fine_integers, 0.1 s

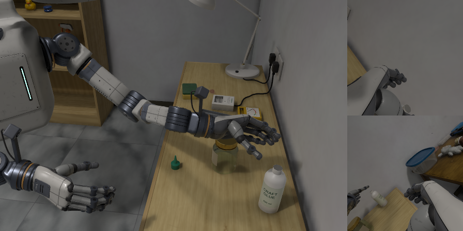R 464 88 157, 8 95 -29, 100 -8 1, 82, tips 15 -2 124, 21 95 125, 4 95 125, -12 96 121, -28 95 107. L 634 444 189, 94 19 -30, 20 -98 -1, 78, tips 15 -2 126, 21 -94 126, 4 -97 125, -12 -96 122, -28 -97 106. Camera 951 -73 642, -67 50 -55, 60 80 0
46444,8829,15727,-14901,-13789,-11168,8182,1463,-173,12409,2060,9469,12511,412,9549,12534,-1248,9556,12141,-2766,9510,10698,63420,44397,18865,-24211,-2303,-17833,7771,1531,-238,12583,2109,-9365,12622,424,-9653,12531,-1222,-9614,12199,-2808,-9664,10634

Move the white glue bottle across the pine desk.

46457,8816,15728,-14854,-13833,-11127,8131,1476,-142,12468,2058,9487,12509,413,9540,12461,-1247,9574,12139,-2791,9681,10670,63348,44422,18819,-24216,-2289,-17836,7125,1531,-1018,12574,2112,-9059,12614,424,-9327,12518,-1227,-9588,12202,-2807,-9650,10643
